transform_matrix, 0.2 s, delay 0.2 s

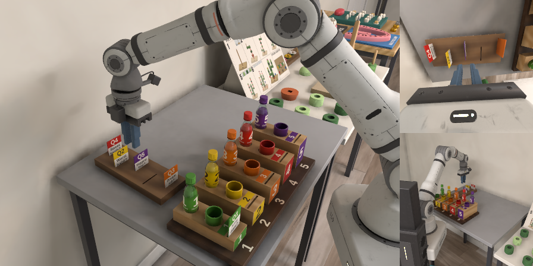R 686 -133 904, 0 0 -100, -83 55 0, 18. Base. Camera 471 610 1417, 5 -84 -54, -100 -6 1
matrix: -0.554 -0.833 0.000 0.686 -0.833 0.554 0.003 -0.133 -0.002 0.001 -1.000 0.904; gripper: 0.018
base: 0.000 0.000 0.000

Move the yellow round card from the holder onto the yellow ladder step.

matrix: -0.568 -0.823 0.008 0.730 -0.823 0.568 -0.001 -0.168 -0.004 -0.007 -1.000 0.878
